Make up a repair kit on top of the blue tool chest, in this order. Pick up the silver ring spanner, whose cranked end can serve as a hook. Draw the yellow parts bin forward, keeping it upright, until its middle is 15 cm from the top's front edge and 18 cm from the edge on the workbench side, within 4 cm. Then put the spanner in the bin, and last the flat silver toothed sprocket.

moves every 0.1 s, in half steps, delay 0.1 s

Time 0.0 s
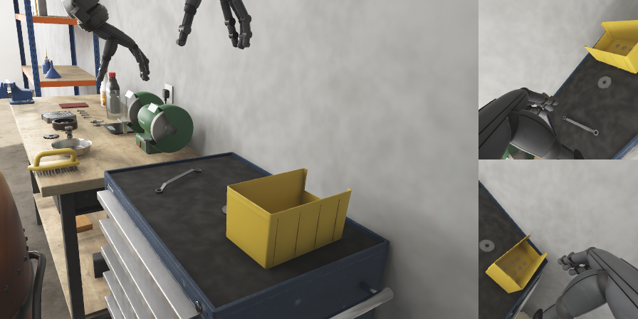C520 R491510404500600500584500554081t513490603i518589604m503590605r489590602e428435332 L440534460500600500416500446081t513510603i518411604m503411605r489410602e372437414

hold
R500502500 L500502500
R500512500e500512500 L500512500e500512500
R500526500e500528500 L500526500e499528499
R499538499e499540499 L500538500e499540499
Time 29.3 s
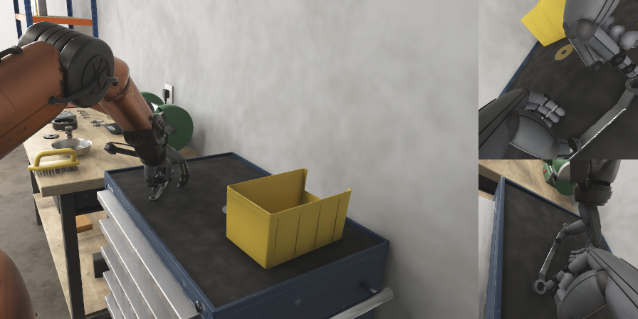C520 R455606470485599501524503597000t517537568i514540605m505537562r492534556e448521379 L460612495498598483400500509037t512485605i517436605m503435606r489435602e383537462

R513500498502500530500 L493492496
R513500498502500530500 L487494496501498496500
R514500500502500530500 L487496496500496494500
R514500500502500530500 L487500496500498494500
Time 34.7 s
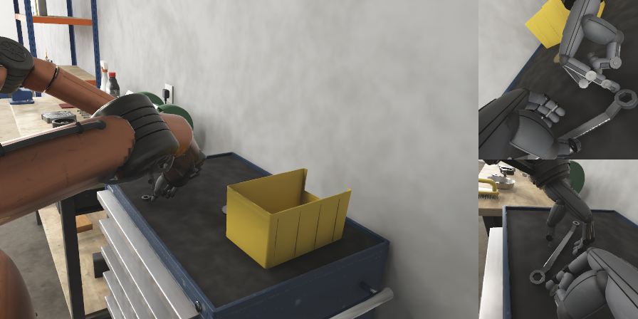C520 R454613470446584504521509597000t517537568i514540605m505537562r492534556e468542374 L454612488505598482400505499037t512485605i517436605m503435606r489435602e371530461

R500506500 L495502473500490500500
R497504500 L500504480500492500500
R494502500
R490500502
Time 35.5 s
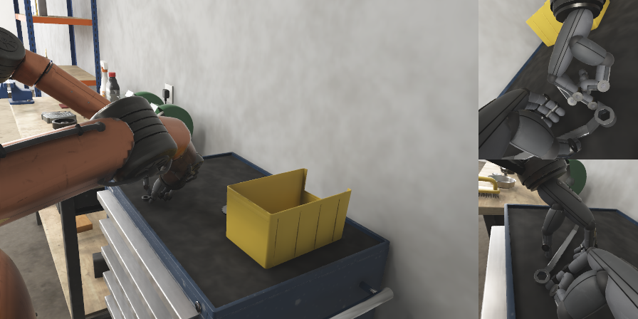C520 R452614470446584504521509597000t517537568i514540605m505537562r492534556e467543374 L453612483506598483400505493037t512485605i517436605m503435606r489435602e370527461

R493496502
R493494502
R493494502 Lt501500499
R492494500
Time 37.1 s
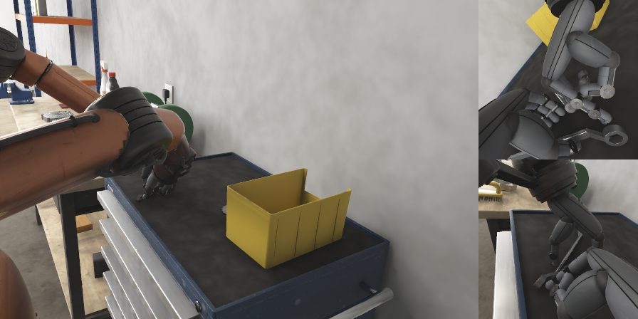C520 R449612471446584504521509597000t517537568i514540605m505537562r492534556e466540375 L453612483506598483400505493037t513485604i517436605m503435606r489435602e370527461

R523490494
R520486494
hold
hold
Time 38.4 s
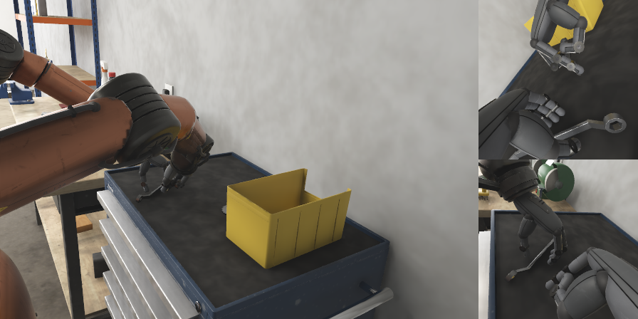C520 R464604468452588507530509595000t517537568i514540605m505537562r492534556e468531371 L451611486504598483400504501037t513485604i517436605m503435606r489435602e370529461

R554496496494526475500 L503498511500518503500
R554496496494528475500 L503500511500518503500
R555496498495528476500 L503500511500516503500
R555498498494526475500 L503498511501516501500
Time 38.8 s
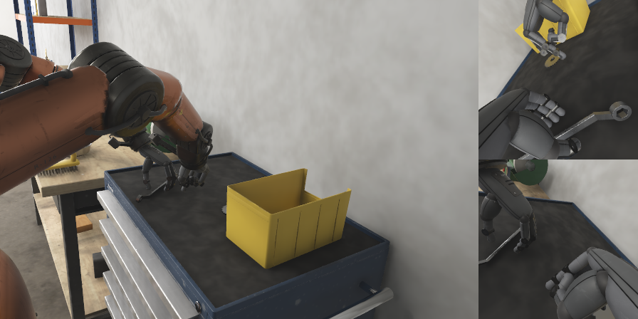C520 R477603467471595511550506586000t517537568i514540605m505537562r492534556e459524374 L452611488500598482401502514037t513485604i517436605m503435606r489435602e374533462

R555498498495526473500 L503498511501518501500
R555498498495528473500 L502500510500518503500
R555498498494528475500 L503502514500514503500
R555500498494526475500 L504504515501508501500
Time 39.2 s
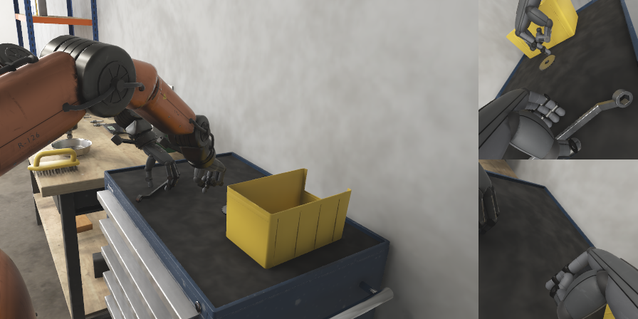C520 R490603467491599511567498574000t517537568i514540605m505537562r492534556e448524380 L452611491496598483404501527037t513485604i517436605m503435606r489435602e379538463

R558510501497524477500
R558522501495520482500 L501500501500502500500
R547528501497512489500
R533528501
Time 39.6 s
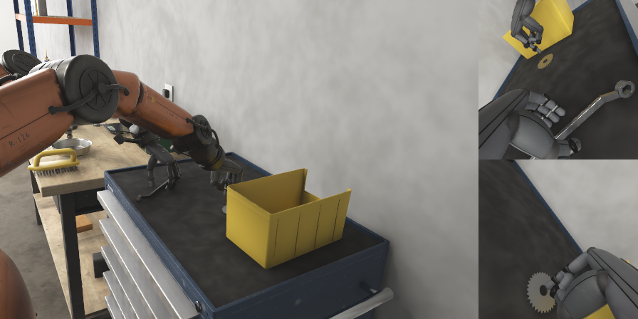C520 R503605467507599507577490563000t517537568i514540605m505537562r492534556e445534385 L453612493495598483405500530037t513485604i517436605m503435606r489435602e381539463

R517516500
hold
R500500500
hold
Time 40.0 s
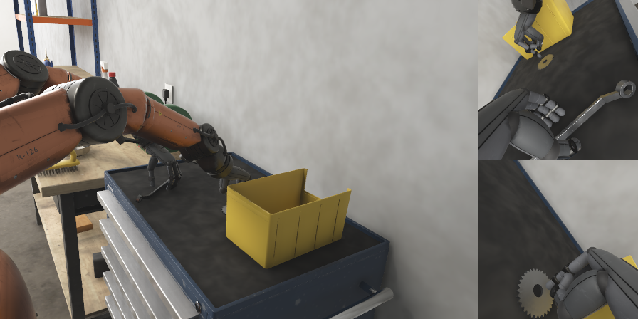C520 R506608467508599507577489563000t517537568i514540605m505537562r492534556e447537385 L453612493495598483405500530037t513485604i517436605m503435606r489435602e381539463

L500500500
Lt500496501i500505500m500506500r500505500
L497500500
L496502501t500496500i500505500m500506500r500505500
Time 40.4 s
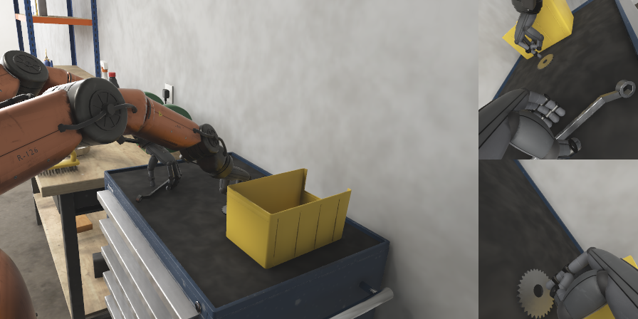C520 R506608467508599507577489563000t517537568i514540605m505537562r492534556e447537385 L453612493495598483405500530030t513483605i517440605m503440606r489439602e380539463

L497502503t500495500i500505500m500506500r500504500
L497502503t500495500i500505500m500506500r500504500
Lt500496500i500505500m500506500r500504500
Lt500495500i500506500m500506500r500504500
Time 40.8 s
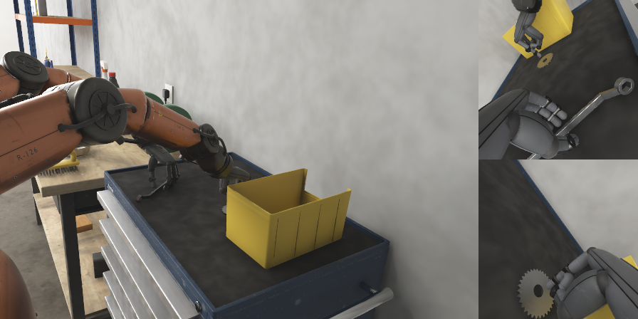C520 R506608467508599507577489563000t517537568i514540605m505537562r492534556e447537385 L453612493495599484405500530020t513478605i517445605m503446606r489443602e380540463

Lt500495500i500506500m500506500r500504500
Lt500495500i500506500m500506500r500504500
Lt500495500i500506500m500506500r500504500
Lt500495500i500506500m500506500r500504500
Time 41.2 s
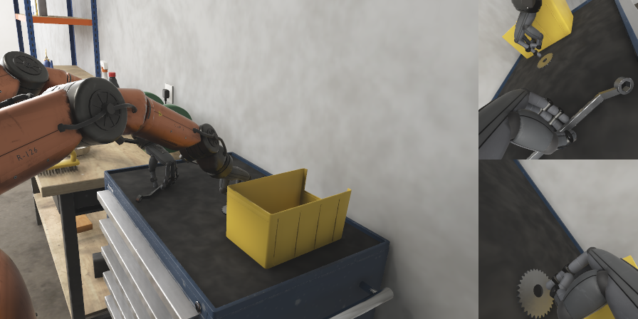C520 R506608467508599507577489563000t517537568i514540605m505537562r492534556e447537385 L453612493495599483405500530008t513473605i517452606m503453606r489448602e380540463

Lt499495500i500506500r500504500
Lt500498499i500503499m501501499r500507500
Lt501487495i500508496m501504497r500511500
Lt503476489i499512494m501507496
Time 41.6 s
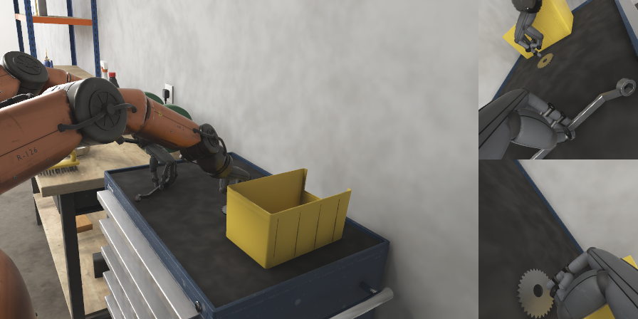C520 R506608467508599507577489563000t517537568i514540605m505537562r492534556e447537385 L453612493495599484405500530002t513471605i517457606m503456606r489454602e380540463

Lt504468484i499515492m500508496
Lt504469484r502506497
Li499515491r502507497
Lt503473485i500519490
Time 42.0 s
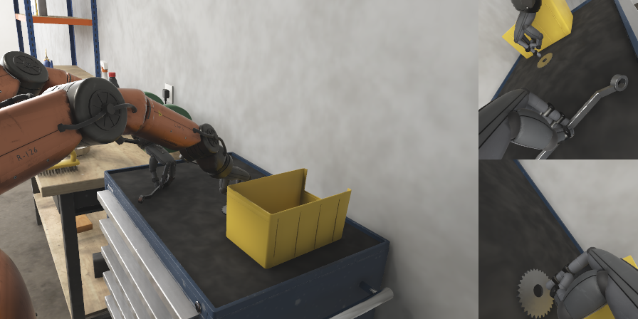C520 R506608467508599507577489563000t517537568i514540605m505537562r492534556e447537385 L452613493495598483405500530000t514467604i516455606m502458605r489460602e380540463

Lt501474486m502507496r501503498
hold
hold
R499502499 L500484500
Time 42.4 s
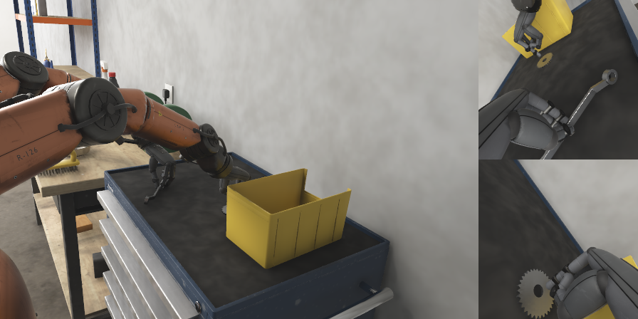C520 R506608467508599507577489563000t517537568i514540605m505537562r492534556e447537385 L452613493495598483405500530000t515467604i517455606m504458605r490461602e380540463

R499504499 L500468500
R499504499 L500458497500498500500
R499504499 L499454499501496499500
R499504499 L497452503504490496500
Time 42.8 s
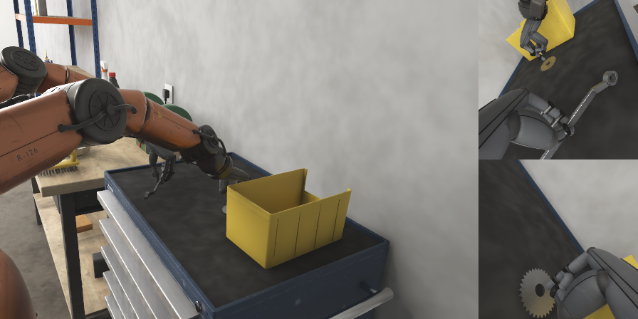C520 R506609467508599507577489563000t517537568i514540605m505537562r492534556e446538385 L452606493495599483404500529000t515467604i517455606m504458605r490461601e379535462

R499504499 L497454503506484494500
R499506499 L496456504507480493500
R499506499 L496460504507478493500t499474486r500501499
R500504500 L493464504507476493500
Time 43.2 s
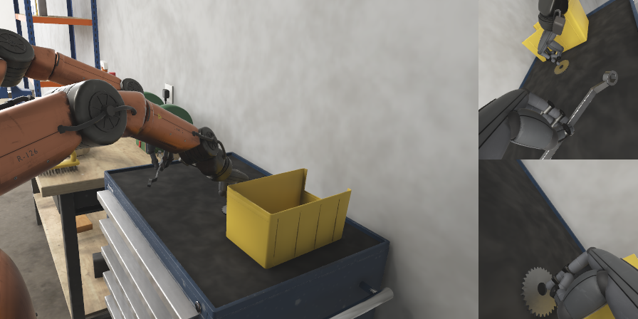C520 R506611467508599507577489563000t517537568i514540605m505537562r492534556e446539386 L452597494501599488401504517000t515467604i517455606m504458605r490461601e372525460

R500504500 L493464504508476491500
R499504499 L494464506510478493500
R499504499 L496464504508478491500
R500504500 L496466504508478491500
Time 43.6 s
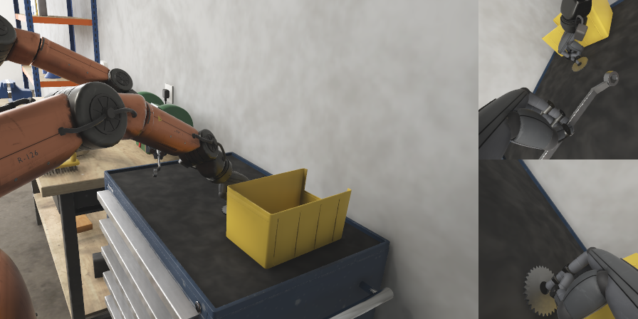C520 R506612467508599507577489563000t517537568i514540605m505537562r492534556e446539386 L451589496509599495400509500000t515467604i517455606m504458605r489461601e366516456

R500504500 L496466504507478493500t498474486i499521489
L497472503506482494500
R499502499 L497480500504488496500
L499490499503494497500
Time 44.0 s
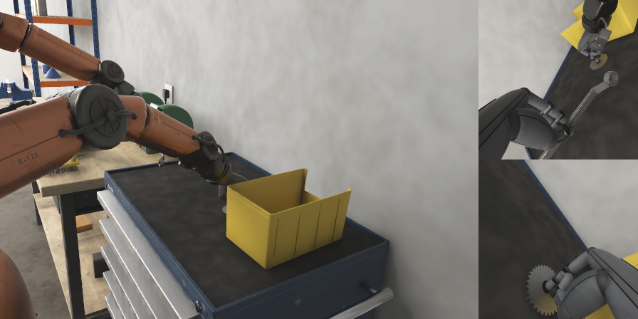C520 R506613467508599507577489563000t517537568i514540605m505537562r492534556e446540386 L451583497514599501402514486000t515467604i517455606m504458605r489461601e364510452

hold
hold
L500498500
hold
Lt498475487i499521489
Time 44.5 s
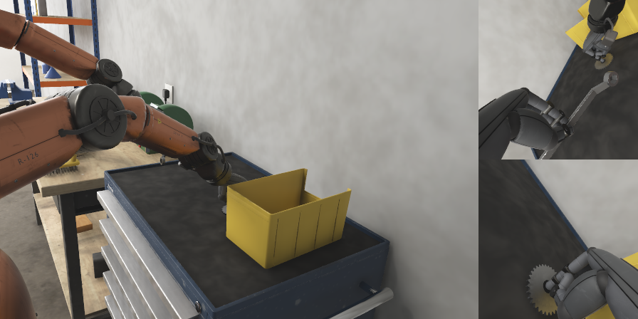C520 R505613467508599507577489563000t517537568i514540605m505537562r492534556e446540386 L451582497515599502402515484000t515467604i517455606m504458605r489461601e363509452

hold
hold
hold
hold
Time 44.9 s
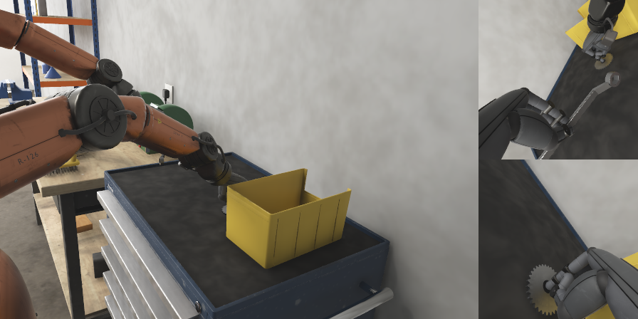C520 R505613467508599507577489563000t517537568i514540605m505537562r492534556e446540386 L451582497515599502402515484000t515467604i518455606m504458605r489460601e363509452

hold
R499502499
hold
R494502494 Lt497474487m500506497
R486502486
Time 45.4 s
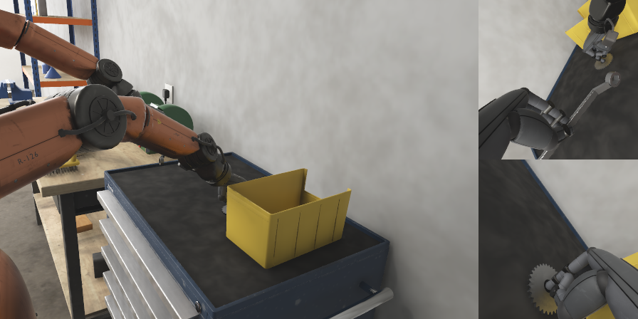C520 R505614467508599508577489563000t517537568i514540605m505537562r492534556e446539386 L451582497515599502402515484000t515467604i518455606m504458605r489460601e363509452

R473502476
R461504468
R451504461
R446504456
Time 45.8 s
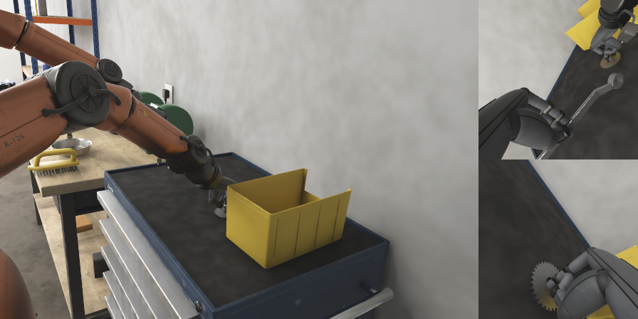C520 R497614460509599508577488563000t517537568i514542605m505537562r492534556e437530387 L451582497515599502402515484000t514468604i518456605m503458605r489460602e363509452

R446500450
R451496444i500498499
R461494440i500497499
R472494437499500499500i500499500
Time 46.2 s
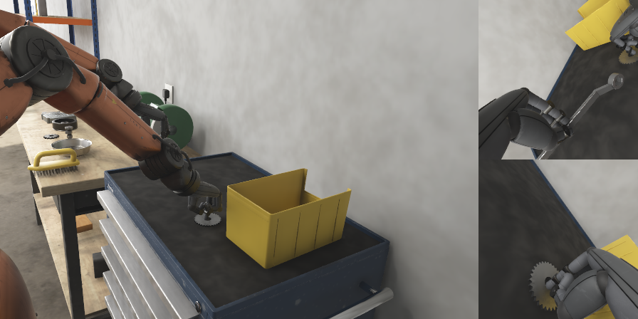C520 R487613449509599508577488563000t517537568i514540604m505537562r492534556e425521385 L451582497515599502402515484000t514468604i518456605m503458605r489460602e363509452

R488494432i500498499
R500494431i500499500
R515496430i500501500 L500498500
R526500433i500501501
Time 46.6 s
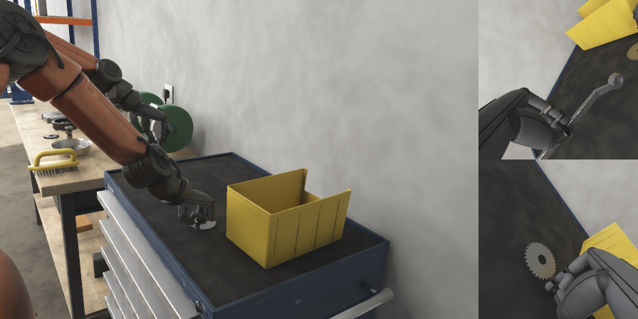C520 R486612434509599508577488562000t517537567i515538604m505537562r492534556e421514382 L451582497515599502402515484000t514468604i518456605m503458605r489460602e363509452

R533502434
R537502436i500501500
R537502439i500502501
R537504439i500501501
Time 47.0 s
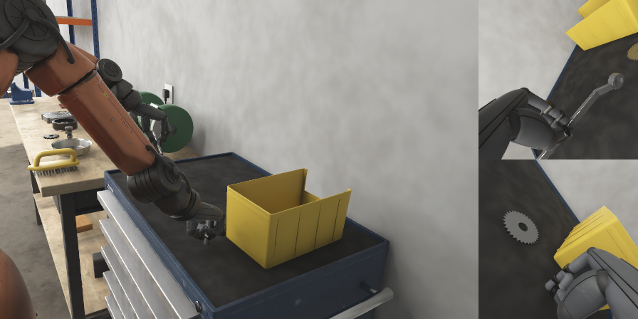C520 R494612420509599508577488562000t517537567i515540604m505537562r492534556e429510379 L451582497515599502402515484000t514468604i518456605m503458605r489460602e363509452

R537502436
R537502436
R536502440
R532502447
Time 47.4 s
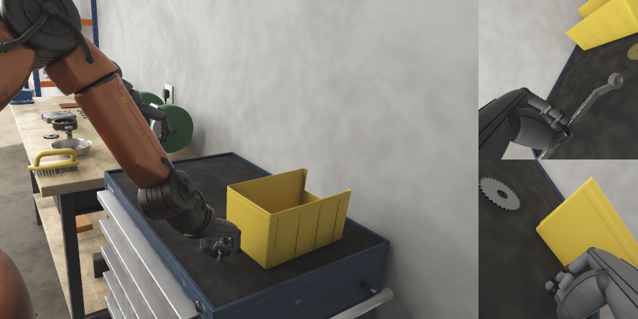C520 R502613406509599507577488562000t517537567i515539604m505537562r492534556e438507375 L451582497515599502402515484000t514468604i518456605m503458605r489460602e363509452

R525502457
R519502469
R511502480
hold
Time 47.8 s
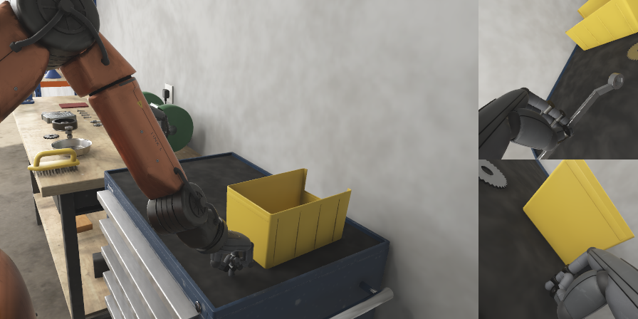C520 R506614399509599508577488562000t517537567i515539604m505537562r492534556e444507373 L451582497515599502402515484000t514468604i518456605m503458605r489460602e363509452

hold
hold
R499482501i499502501
R493468510
R475472537
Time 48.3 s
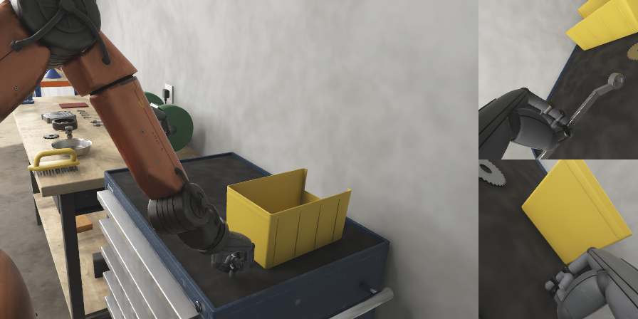C520 R506611400509599507577488562000t517537567i515540604m505537562r492534556e443504371 L451582497515599502402515484000t514468604i518456605m503458605r489460602e363509452

R456486566
R445494583
R442498586
R442500586
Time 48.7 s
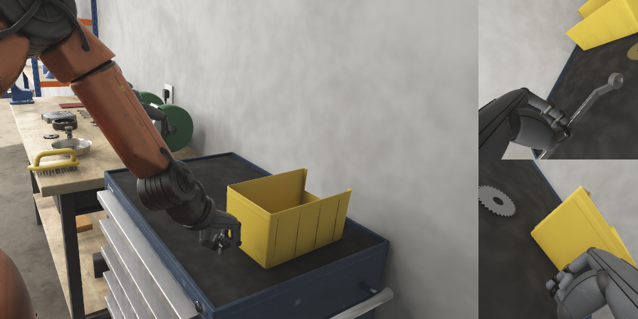C520 R497609414509599507577488562000t517537567i514541605m505537562r492534556e431505376 L451582497515599502402515484000t514468604i518456605m503458605r489460602e363509452

R445502586
R456502586
R469504584
R487506577
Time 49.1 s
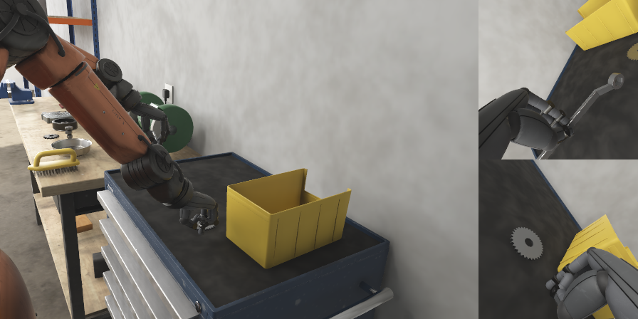C520 R486609433509599507577488562000t517537567i514541605m505537562r492534556e422512381 L450582497515599503402515484000t514468604i518456605m503458605r489460602e363509452

R502506566
R511506552
R512506539
R507502521
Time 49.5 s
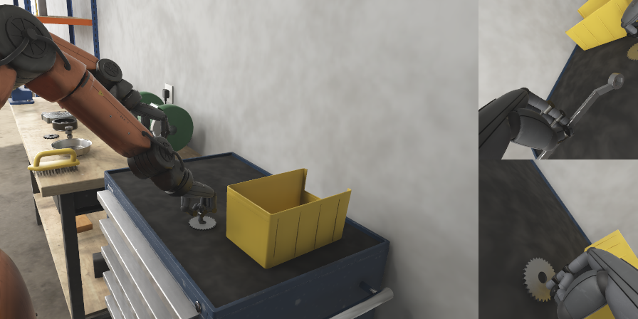C520 R487611447509599507577488562000t517537567i514541605m505537562r492534556e424519385 L451582497515599503402515484000t514468604i518456605m503458605r489460602e363509452

hold
hold
hold
hold
